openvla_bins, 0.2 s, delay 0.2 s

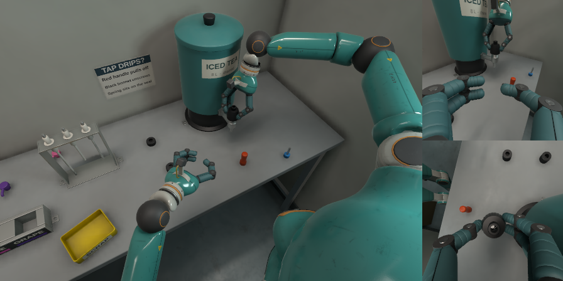R 79 -98 828, -25 77 58, -70 -56 44, 33, tips 0 -25 145, 12 24 146, -12 26 147. L -29 51 707, 43 -51 75, 89 36 -26, 24, tips 0 21 129, 12 -20 131, -12 -20 131. Base. Camera 756, 1 -62 -78

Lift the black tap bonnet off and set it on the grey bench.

128 126 125 128 128 128 37 128 131 126 128 125 127 128 125 126 128 128 128 128 128 128 49 128 128 128 128 128 128 128 128 128 128 128 128
